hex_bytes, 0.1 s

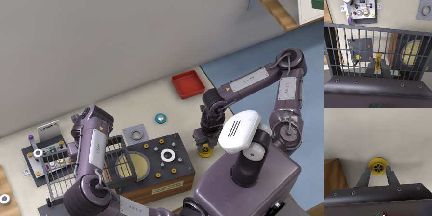R 284 1769 1069, 0 100 0, 94 0 34, 40. L -140 1557 864, 0 100 0, 94 0 34, 14. Base. Camera 1802, 5 82 58, 100 -7 0

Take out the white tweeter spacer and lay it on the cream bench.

8027F670B800800800A2A800800800800800800FFF800800800
